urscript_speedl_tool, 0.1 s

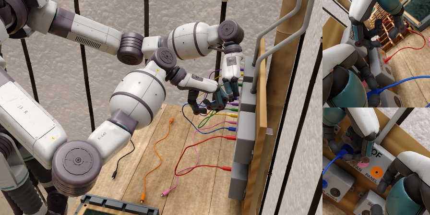R 177 608 954, 29 95 -11, 94 -30 -17, 12, tips 24 35 133, 26 82 135, 9 54 92. L 269 611 1055, 19 97 -12, 16 9 98, 3, tips 23 -41 133, 27 -72 136, 9 -56 78. Base. Camera 872, 0 52 85, 100 0 0

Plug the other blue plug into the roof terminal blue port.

speedl(in_tool([0.000, 0.000, 0.000, 0.00, 0.00, 0.00]), a=5) # right
rq_move(229) # right
set_thumb([0.000, 0.000, 0.000]) # right
set_index([0.000, 0.000, 0.000]) # right
set_middle([0.000, 0.000, 0.000]) # right
speedl(in_tool([-0.012, -0.002, 0.000, 0.03, 0.01, 0.02]), a=5) # left
rq_move(254) # left
set_thumb([0.000, 0.000, 0.000]) # left
set_index([0.000, 0.000, 0.000]) # left
set_middle([0.000, 0.000, 0.000]) # left
set_base([0.000, 0.000, 0.00])
